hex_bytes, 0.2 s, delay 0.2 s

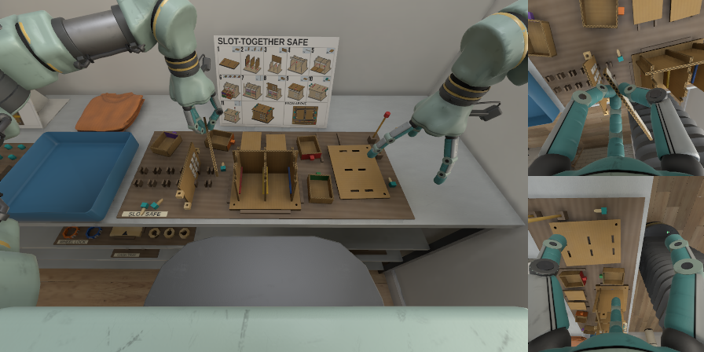R 335 365 322, 0 100 0, -51 0 -86, 142, tips 0 -82 147, 71 41 147, -71 41 147. L -154 364 415, 2 100 2, 96 -2 29, 3, tips 0 12 146, 5 -5 146, -7 -5 145. Base. Head 0 54. Camera 563, 0 82 58, 100 0 0

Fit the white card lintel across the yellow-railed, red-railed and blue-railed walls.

8008008008008008000008008008008008008008008008006137F78097F28173F1FFF800800800800800800800800800800800800800800
